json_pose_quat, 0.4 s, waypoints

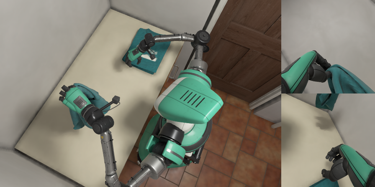R 449 -241 986, -1 2 -100, 69 72 0, 34, tips 15 22 124, 21 71 125, 4 72 125, -12 72 122, -28 74 109. L 525 189 1408, 73 -20 -65, -62 18 -76, 1, tips 16 -36 125, 22 -52 126, 4 -52 126, -13 -48 122, -28 -49 109. Base. Camera 143 349 2187, 14 -33 -93, -90 -43 2
{"right": {"position": [0.449, -0.241, 0.986], "rotation": [0.009, -0.374, -0.927, -0.004], "gripper": 0.034, "thumb": [0.015, 0.022, 0.124], "index": [0.021, 0.071, 0.125], "middle": [0.004, 0.072, 0.125], "ring": [-0.012, 0.072, 0.122], "little": [-0.028, 0.074, 0.109]}, "left": {"position": [0.525, 0.189, 1.408], "rotation": [0.258, -0.547, 0.725, -0.330], "gripper": 0.001, "thumb": [0.016, -0.036, 0.125], "index": [0.022, -0.052, 0.126], "middle": [0.004, -0.052, 0.126], "ring": [-0.013, -0.048, 0.122], "little": [-0.028, -0.049, 0.109]}, "base": [0.000, 0.000, 0.000]}

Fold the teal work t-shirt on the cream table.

{"right": {"rotation": [0.007, -0.370, -0.929, -0.010], "gripper": 0.035, "thumb": [0.015, 0.022, 0.125], "ring": [-0.012, 0.073, 0.123]}, "left": {"position": [0.524, 0.188, 1.408], "rotation": [0.257, -0.548, 0.725, -0.329], "gripper": 0.000, "thumb": [0.020, -0.078, 0.104], "index": [0.019, -0.027, 0.114], "middle": [0.005, -0.040, 0.120]}, "base": [0.000, 0.000, 0.001]}
